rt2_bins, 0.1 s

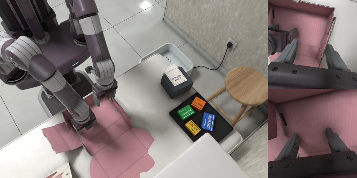R 432 -50 712, 0 0 -100, -1 100 0, 70. L 417 74 839, 0 -9 -100, -2 100 -9, 70. Base. Camera 843 -113 1754, -37 30 -88, 60 80 2

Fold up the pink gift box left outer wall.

0 128 128 128 128 128 128 65 128 128 128 128 128 128 65 128 128 128
